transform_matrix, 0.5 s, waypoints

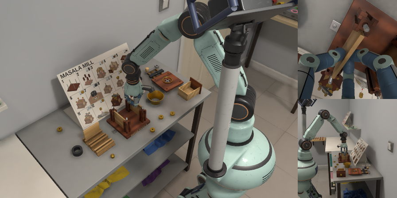R 422 168 105, 2 -7 -100, 1 100 -7, 4, tips 0 -12 147, 7 6 146, -7 6 146. Base. Camera -310 814 1049, 51 -52 -68, -70 -71 2
matrix: -1.000 0.014 0.023 0.422 0.012 0.998 -0.069 0.168 -0.024 -0.068 -0.997 0.105; gripper: 0.004; thumb: 0.000 -0.012 0.147; index: 0.007 0.006 0.146; middle: -0.007 0.006 0.146
base: 0.000 0.000 0.000

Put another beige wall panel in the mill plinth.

matrix: -1.000 0.014 0.025 0.422 0.012 0.998 -0.068 0.169 -0.026 -0.068 -0.997 0.083; gripper: 0.000; thumb: 0.000 -0.004 0.143; index: 0.002 0.001 0.143; middle: -0.002 0.002 0.143
